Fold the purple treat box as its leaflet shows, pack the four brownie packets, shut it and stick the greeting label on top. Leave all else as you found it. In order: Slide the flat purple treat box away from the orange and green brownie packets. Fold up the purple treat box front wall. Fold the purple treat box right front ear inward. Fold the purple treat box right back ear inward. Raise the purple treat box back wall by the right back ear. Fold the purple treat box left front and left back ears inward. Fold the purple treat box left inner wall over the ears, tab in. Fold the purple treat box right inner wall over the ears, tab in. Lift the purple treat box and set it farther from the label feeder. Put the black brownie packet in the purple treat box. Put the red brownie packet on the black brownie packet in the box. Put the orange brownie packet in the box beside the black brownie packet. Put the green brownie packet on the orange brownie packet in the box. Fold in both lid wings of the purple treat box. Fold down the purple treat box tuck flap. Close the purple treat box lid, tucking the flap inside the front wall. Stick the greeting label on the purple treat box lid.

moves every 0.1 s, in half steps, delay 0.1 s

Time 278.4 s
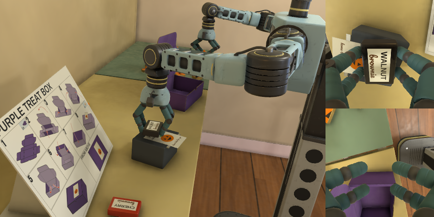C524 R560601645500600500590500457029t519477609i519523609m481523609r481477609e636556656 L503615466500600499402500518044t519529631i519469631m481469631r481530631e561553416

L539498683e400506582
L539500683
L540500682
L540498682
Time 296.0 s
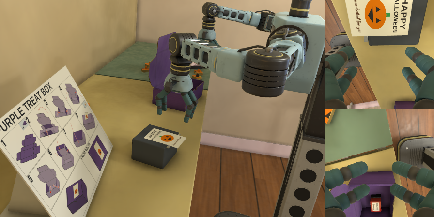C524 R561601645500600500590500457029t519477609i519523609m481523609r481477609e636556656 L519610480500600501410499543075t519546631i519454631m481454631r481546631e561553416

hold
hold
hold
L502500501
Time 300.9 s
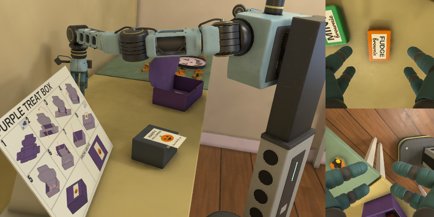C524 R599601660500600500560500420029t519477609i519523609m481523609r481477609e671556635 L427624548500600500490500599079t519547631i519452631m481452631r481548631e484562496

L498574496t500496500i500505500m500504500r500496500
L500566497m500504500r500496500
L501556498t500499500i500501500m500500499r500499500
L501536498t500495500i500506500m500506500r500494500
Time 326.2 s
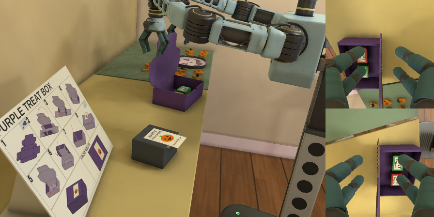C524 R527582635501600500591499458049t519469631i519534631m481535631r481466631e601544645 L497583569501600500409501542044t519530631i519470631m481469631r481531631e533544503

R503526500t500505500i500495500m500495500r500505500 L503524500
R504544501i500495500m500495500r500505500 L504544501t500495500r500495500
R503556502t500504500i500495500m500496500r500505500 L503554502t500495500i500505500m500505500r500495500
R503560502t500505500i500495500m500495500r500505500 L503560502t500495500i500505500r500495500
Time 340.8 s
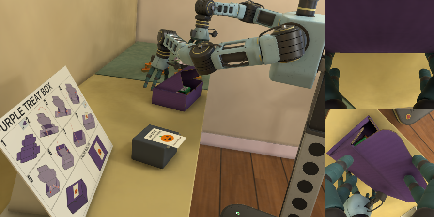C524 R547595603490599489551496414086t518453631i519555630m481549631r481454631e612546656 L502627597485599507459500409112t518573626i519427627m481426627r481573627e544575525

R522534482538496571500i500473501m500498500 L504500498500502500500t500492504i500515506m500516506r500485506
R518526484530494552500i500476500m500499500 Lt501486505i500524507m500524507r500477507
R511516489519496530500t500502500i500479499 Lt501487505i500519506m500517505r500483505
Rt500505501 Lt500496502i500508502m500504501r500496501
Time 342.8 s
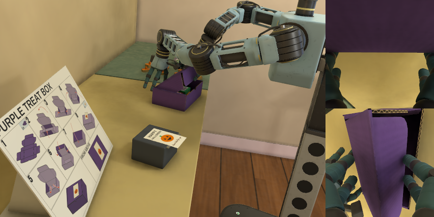C524 R538611600465592516583539459072t519455631i519542631m481547631r481454631e605545649 L502627597486599507459500409112t518572628i519431629m481428627r481573627e544575525

R503542500483498466500
R504534498484500465500i500500501
R505530497485500468500i500497501r500504501
R503522500489500476500t500508500i500488500m500490500r500513501 Lt501501499
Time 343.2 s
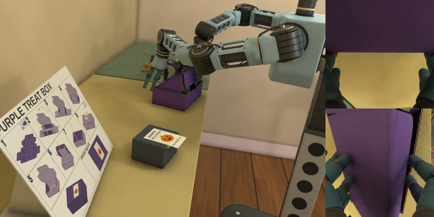C524 R539617599480598509589522460082t519450631i519548631m481549631r481450630e602549647 L502627597485599507459500409112t518572628i519431629m481427627r481573627e544575525

R503512500m500489500r500511501
hold
Rt500505501i500489500m500490500r500511500
Rt500506501i500488500m500490500r500512500
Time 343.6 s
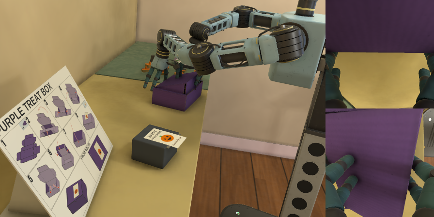C524 R539618599489599505590512459074t519455630i519545631m481545631r481454631e601551646 L502627597486599507459500409112t519573627i519431629m481427627r481573627e544575525

Rt500504501i500492500m500494500r500509501
Rt500502501i500496500m500497500r500505501
Rt500501501i500499500m500500501r500504501
R504508498496500492500t500500501m500501500r500503501
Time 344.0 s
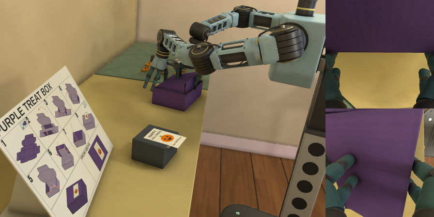C524 R539618599489599505590512459072t519455631i519542631m481543631r481455631e601550646 L502627597486599507459500409112t519573627i519431629m481427627r481573627e544575525

R503512500494500488500t500496500i500504500m500505500r500498501
R503514500492500484500t499491500i500509500m500509499r500492500
R504514498492500484500t499490500i500510500m500510500r500490500
R506512499494500482500t500491500i500509500m500508500r500489500
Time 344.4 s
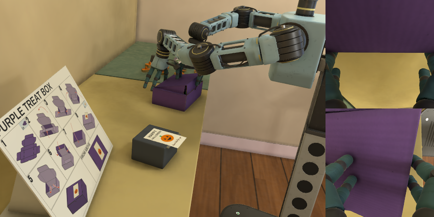C524 R539619599492600503591508459082t519451631i519549631m481550631r481453631e601551646 L502627597486599507459500409112t519573627i519431629m481427627r481573627e544575525

R510512497494500482500t500494500i500505500m500504500r500490500
R510514497494500482500t500495500r500491500
R507516498492500484500r500493499
R506514499494502488500r500497500
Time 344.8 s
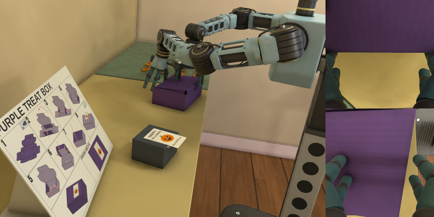C524 R540620598500600500591500459099t519442631i519557631m481557631r481444632e600553644 L502627597486599507459500409112t519573627i519431629m481427627r481573627e544575525

R503510500496502492500t500507501i500491501m500491501r500510501
R503502500t500514502i500481502m500481502r500520502
R504488501t500519502i500474501m500474501r500529501
R507468501t500515501i500483500m500483500r500521501
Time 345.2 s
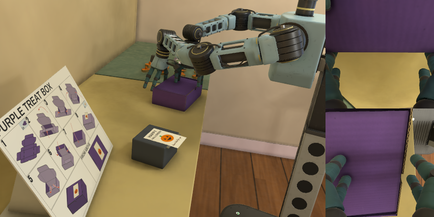C524 R540621598504600498591495459090t519443632i519550633m481550632r481445632e599554644 L502627597486599507459500409112t519573627i519430629m481427627r481573627e544575525

R506440499t500505500i500498500m500498500r500507500
R504430498500500497500t500487498i500522498m500522498r500480498
R504448498i500522498
hold
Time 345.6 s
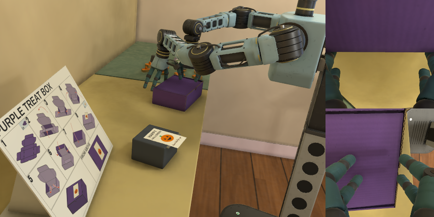C524 R540615598506600497591494459071t519453633i519540633m481540633r481459633e599551644 L502627598486599507459500409112t519573627i519429628m481427627r481573627e544575524

hold
hold
hold
L498460499t500487505i500515504m500518505r500484505
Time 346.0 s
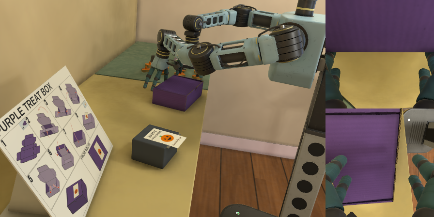C524 R541611598507600497591493459097t519444631i519556631m481557631r481444631e600549644 L502627598486599507459500409112t519573627i519429628m481427627r481573627e544575524

L494422495499504502500t500482506i500522505m500526506r500476506
L494402462497522508500t500478506i500530505m500532505r500469505
L496412418492544517500t500481504i500530503m500531502r500470503
L501442376489564524500t500500498i500498498m500497498r500503498
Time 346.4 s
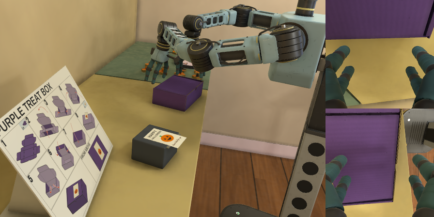C524 R541611599507600497591493459097t519444631i519556631m481557631r481443631e599549644 L501617595484598507454499411085t519553633i519452633m481453633r481548634e542572523

R501498496 L504468391490556520500t500497497i500501497m500500497r500500497
L505488430t500497497i500501497m500504497r500500497
Lt500491499i500507498m500508498
Lt500488500i500511500m500511500r500490500
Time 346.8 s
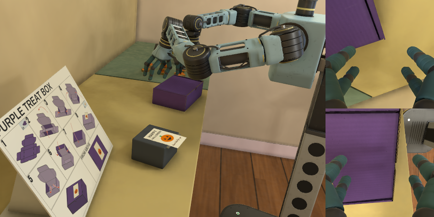C524 R541611598507600497591493459097t519444631i519556631m481557631r481443631e599550644 L501611580476597508433489427073t519547631i519458631m481460631r481543631e537573505

L503500500t500487500i500512500m500512500r500488500
Lt500488500i500512500m500512500r500488500
Lt500488500i500512500m500512500r500488500
Lt500488500i500512500m500507500r500488500
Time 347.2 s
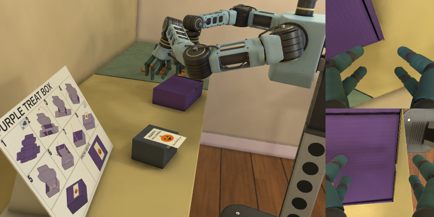C524 R541611598507600497591493459097t519444631i519556631m481557631r481443631e599549644 L501611580476597507432489428046t519532631i519470631m481472631r481531631e536573504

Lt500489500i500505500m500505500r500493500
L504498485498508503500t500495500i500505500m500504500r500494500
R504498501 L508496461495522509500i500503499m500503499r500496499
R504498501 L512494417492544517500t500493498i500513496m500512496r500487496
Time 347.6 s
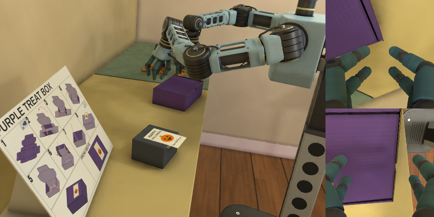C524 R541611598507600497591493459097t519444631i519556631m481557631r481443631e599549644 L501611579476597507431488429026t519521631i519479631m481479631r481522631e536573504

L512490375489566524500t500499500i500502500m500501500r500498500
L513490342484580530500t500494499i500508498m500508498r500491498
L513488325482588532500t500502501i500496502m500496502r500504502
L514490320481592534500i500496501
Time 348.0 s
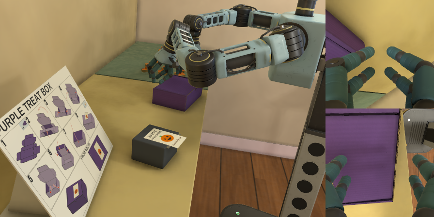C524 R541611598507600497591493459097t519444631i519556631m481557631r481443631e600549644 L502610560466593512414474457015t519517630i519486630m481485629r481514630e537573484

L513490319481594534500r500505501
L513490319480594535500
L514488320480594535500
L513488322480594535500
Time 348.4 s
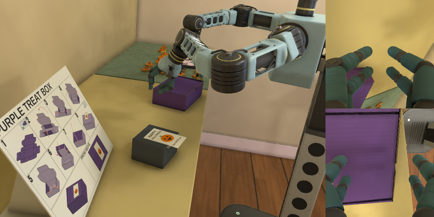C524 R541611598507600497591493459097t519444631i519556631m481557631r481443631e600549644 L503608532457587523411455506022t519519631i519481631m481481631r481519631e550564451

L515488323481594534500
L509488357485576529500e640394439
L503488408e588440470
hold
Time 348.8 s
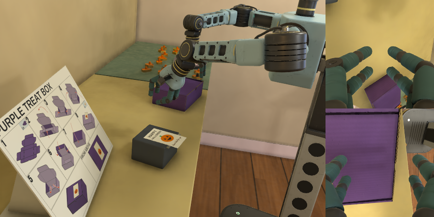C524 R541611598507600497591493459097t519444631i519556631m481557631r481443631e600550644 L505607506457583536434444549022t519519631i519481631m481481631r481519631e576543431

L500496487498506503500
hold
hold
hold
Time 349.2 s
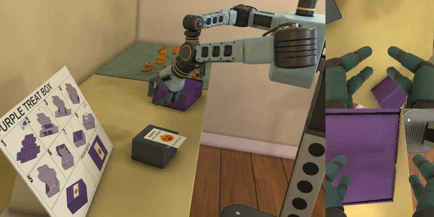C524 R541611598507600497591493459097t519444631i519556631m481557631r481443631e600550644 L504606503457582538438442553022t519519631i519481631m481481631r481519631e581541430

hold
hold
R503500502 L502498504
L503498505
L505498504
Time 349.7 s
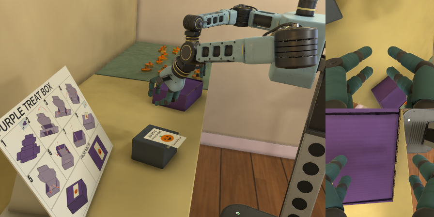C524 R541611598507600497591493459097t519444631i519556631m481557631r481443631e600550644 L505606503457582538438443553022t519519631i519481631m481481631r481519631e581541430

hold
R504498501
hold
hold
B499500502
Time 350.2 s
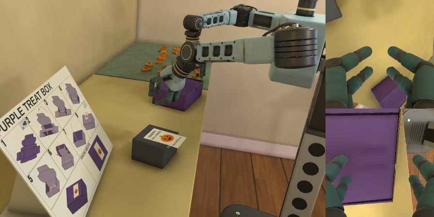C524 R541611598507600497591493459097t519444631i519556631m481557631r481443631e600550644 L505606503457582538438443553022t519519631i519481631m481481631r481519631e581541430

B494501511
B484503528
B474505546
B466507560
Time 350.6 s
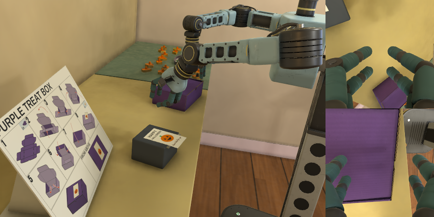C524 R541612594507600497592492462097t519444631i519556631m481557631r481443631e599549641 L507607498456582536436443551022t519519631i519481631m481481631r481519631e587540426

B462507566
R503498500 B462507565
B467506557
B476505543
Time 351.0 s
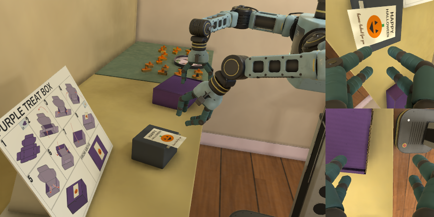C524 R546611565507600499597493479097t519444631i519556631m481557631r481443631e594549624 L531606465449582528428442539022t519519631i519481631m481481631r481519631e620540410

B486502525
hold
hold
hold
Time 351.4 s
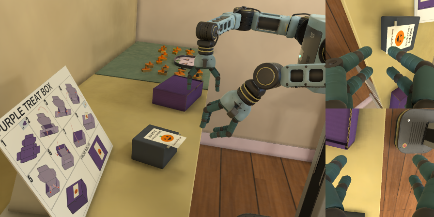C524 R550611554507600499599493487097t519444631i519556631m481557631r481443631e592550615 L543606452447582523425442533022t519519631i519481631m481481631r481519631e636541404

hold
hold
hold
hold
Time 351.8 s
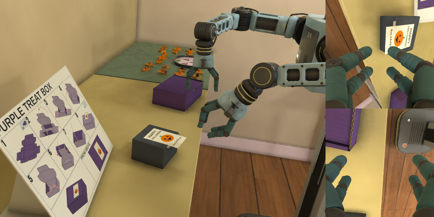C524 R549611554507600499599493487097t519444631i519556631m481557631r481443631e592549615 L542606453448582523425443533022t519519631i519481631m481481631r481519631e636540404

hold
hold
hold
hold
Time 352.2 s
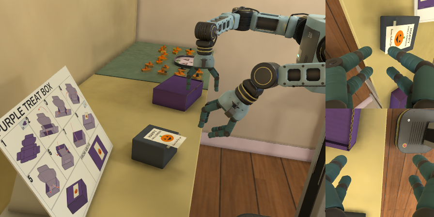C524 R549611554507600499599493487097t519444631i519556631m481557631r481443631e592550615 L542606453448582523425443533022t519519631i519481631m481481631r481519631e636541404

R496496548500504503500t500506500i500494500m500494500r500506500 L496512505502500504500
R488496593500508503500t500512500i500488500m500488500r500512500 L487526510504500508500
R480496632502512504500t500512500i500488500m500488500r500512500 L479540514504500514500
R479496646502514504500t500512500i500488500m500488500r500512500 L475542516506500515500
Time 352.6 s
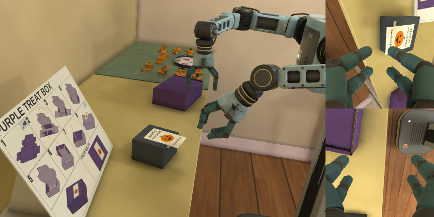C524 R548611559506600499599494485087t519449631i519552631m481552631r481448631e594549619 L541608453446581524426441532022t519519631i519481631m481481631r481519631e635541404

R478494648501514506500t500512500i500488500m500488500r500512500 L476544514506500515500
R478494648501514506500t500512500i500488500m500488500r500512500 L476544511506500515500
R478492648501514506500t500512500i500488500m500488500r500512500 L477544513506500515500
R479494649503514505500t500512500i500488500m500488500r500512500 L479544514506500515500
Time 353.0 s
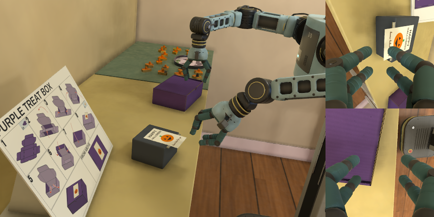C524 R545610582504600499597496478057t519464631i519538631m481538631r481462631e602549631 L537615455440576527431434530022t519519631i519481631m481481631r481519631e631544404

R479494649503516505500t500512500i500488500m500488500r500512500 L485532509
R479494649503516505500t500513500i500488500m500488500r500512500 L492516507
R478494648502516504500t500512500i500488500m500487500r500513500 L499504502500500503500
R478494648502514504500t500506500i500488500m500488500r500512500
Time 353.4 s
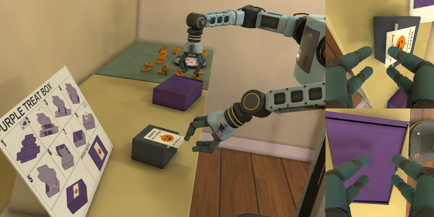C524 R541609606501600500595499470029t519479631i519524631m481524631r481476631e609549639 L534621457436571529435430529022t519519631i519481631m481481631r481519631e628548404

R479496646503514505500t500504500i500494500m500494500r500506500
R479496639503512505500 L502498501
R486496601503510505500t500506498i500494497m500494497r500506497
R493496558t500501500i500498500m500498500r500502500
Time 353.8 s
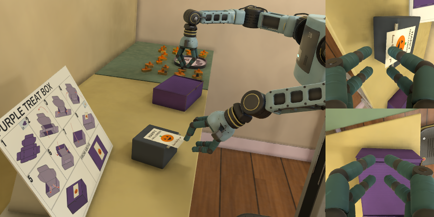C524 R537609629499600500593501462012t519487631i519515631m481515631r481486631e613550643 L534621457435571529435429529022t519519631i519481631m481481631r481519631e628548404

hold
R502498504
Rt500499500
R503500500500500500500
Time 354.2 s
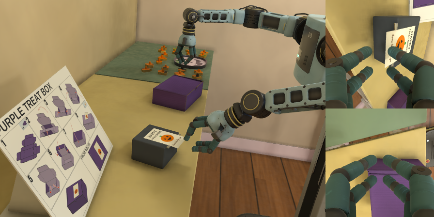C524 R536608636497600501592503460008t519488631i519512631m481513631r481488631e614550643 L533621457435571529435429529022t519519631i519481631m481481631r481519631e627548404

hold
L499500502
L486508504500502500500
L471514508
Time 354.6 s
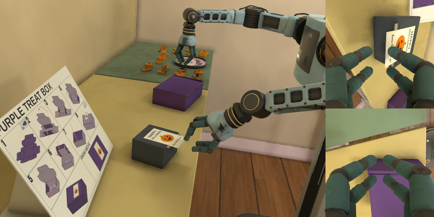C524 R536609637498600501592503460009t519488631i519513631m481513631r481487631e614550643 L533621457435571529435429529022t519519631i519481631m481481631r481519631e627548404

L463516512
L463510514500502500500
L468504515
L472500513
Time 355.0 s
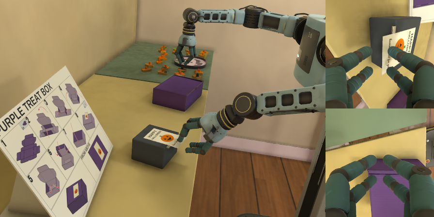C524 R536609636498600501592503460009t519488631i519513631m481513631r481487631e614550643 L528623458436571530436429529022t519519631i519481631m481481631r481519631e623552405

L481498511
hold
hold
hold
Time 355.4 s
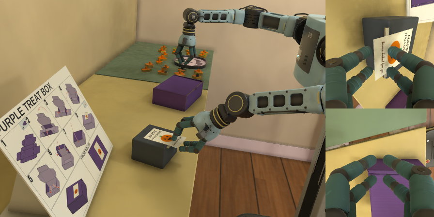C524 R536609636498600501592503460009t519488631i519513631m481513631r481487631e614550643 L524623460436571530436429530022t519519631i519481631m481481631r481519631e619554406

hold
hold
hold
L501500498
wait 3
Lt500495500i500504500m500505500r500495500
hold
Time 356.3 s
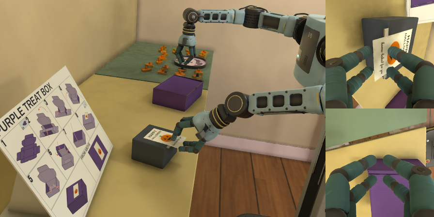C524 R536609636498600501592503460009t519488631i519513631m481513631r481487631e614550643 L524623460436571530436429530022t519519631i519481631m481481631r481519631e619555406

Lt500495500i500504500m500505500
Lt500495500i500504500m500505500r500495500
Lt500495500i500504500m500505500r500495500
Lt500495500i500504500m500505500r500495500
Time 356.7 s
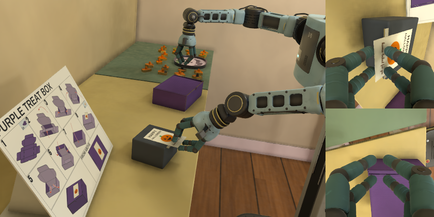C524 R536609636498600501592503460009t519488631i519513631m481513631r481487631e614550643 L524623460436571530436429530012t519513631i519485631m481486631r481514631e619555406

Lt500495500i500504500m500505500r500495500
Lt500495500i500504500m500505500r500495500
Lt500500499i500504500m500501500r500499500
Lt500496498i500504498m500506497r500495498
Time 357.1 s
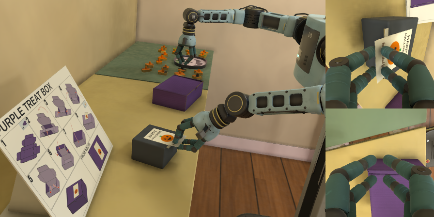C524 R536609636498600501592503460009t519488631i519513631m481513631r481487631e614550643 L524623460436571530436429530003t519508632i519489631m481491632r481509631e619554406

Lt500491496i500512495m500514493r500487494
Lt500485493i500518490m500521489r500479489
L504498498t500485492i500519490m500522488r500478488
L511494496m500520489
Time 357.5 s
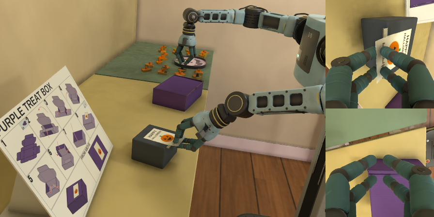C524 R536609636498600501592503460009t519488631i519513631m481513631r481487631e614550643 L524623460436570530436429530000t519507631i519493630m481493630r481508631e619554406

L519488492t500486493i500517491
L530476488i500516491
L539464483
L543450481
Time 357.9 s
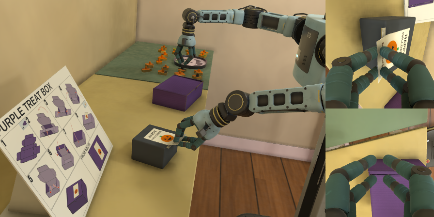C524 R535609637498600501592502460009t519488631i519513631m481513631r481487631e614550643 L525622460436571530436429530000t519506630i519494629m481495630r481507631e621553405

L538444484m500516491r500479488
L533432488
L530420488
L530408488
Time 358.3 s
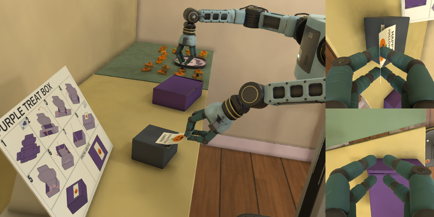C524 R536608636498600501592503460009t519488631i519513631m481513631r481487631e614550643 L531613456436571529436429529000t519505630i519494629m481496629r481507630e629547404

L530406488
L523430493
R503498500
hold
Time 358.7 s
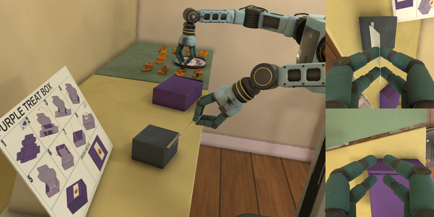C524 R536608636498600501592503460009t519488631i519513631m481513631r481487631e614550643 L536599455436571529436429530000t519505630i519494629m481496629r481507630e637540404

hold
hold
L503498500
L503498528
